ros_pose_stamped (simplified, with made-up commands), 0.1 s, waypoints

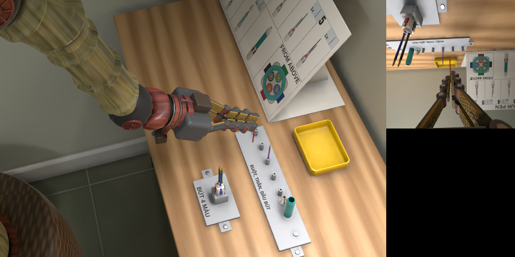R 519 318 153, 78 24 -58, -29 96 0, 1. Base. Camera 453 -320 1127, -4 54 -84, 100 2 -3
pose: {position: {x: 0.5188, y: 0.3180, z: 0.1526}, orientation: {x: -0.130, y: 0.878, z: 0.068, w: 0.456}}
gripper: {position: 0.0006}
base: {forward: 0.0000, left: 0.0000, turn_left: 0.000}

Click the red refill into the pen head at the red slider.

pose: {position: {x: 0.4600, y: 0.2667, z: 0.1726}, orientation: {x: -0.132, y: 0.879, z: 0.070, w: 0.454}}
gripper: {position: 0.0000}
base: {forward: -0.0002, left: 0.0000, turn_left: 0.000}
